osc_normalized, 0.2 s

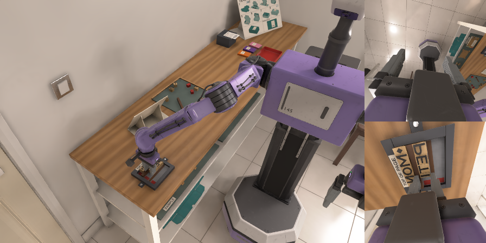R 529 -473 44, 0 0 -100, 2 100 0, 27. L 574 191 469, 0 0 -100, 0 -100 0, 94. Base. Camera 1018 36 1033, -58 -40 -71, -57 82 0

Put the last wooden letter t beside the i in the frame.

[-0.040, -0.021, 0.181, 0.001, 0.001, 0.041, 0.42, 0.000, 0.000, 0.000, 0.000, 0.000, 0.000, -1.00, 0.000, 0.000, 0.000]
